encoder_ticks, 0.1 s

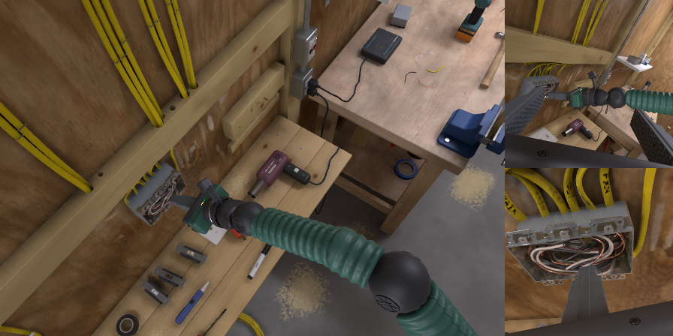R joints -3 46 12 73 16 5 152, 797 -25 1191, 80 28 -54, 33 -94 0, 0. L joints 39 7 -1 110 82 89 77, 498 231 1418, 61 -78 -14, -75 -62 24, 110. Torso joints 759. Camera 342 60 2088, 38 -28 -88, -67 -74 -6
2009,2575,2187,2876,2233,2103,3779,0,2495,2129,2032,3298,2981,3063,2919,110,759

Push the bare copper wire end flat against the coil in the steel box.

1987,2593,2164,2840,2252,2120,3775,0,2495,2131,2032,3295,2980,3063,2920,110,759
